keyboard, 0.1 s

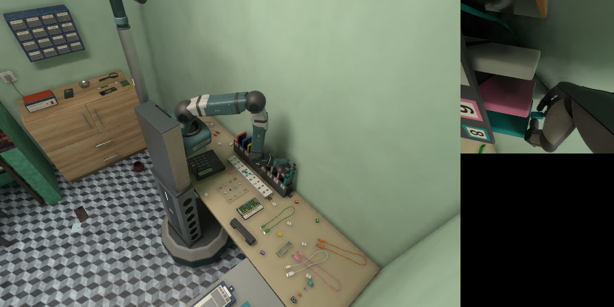R 365 1078 856, 59 52 -61, 79 -22 58, 9, tips 18 30 106, 18 65 107, 6 43 73. Base. Camera 1249, 1 73 69, 100 -1 0

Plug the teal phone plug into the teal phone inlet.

> a1 r1 w2 index 0 -1 1
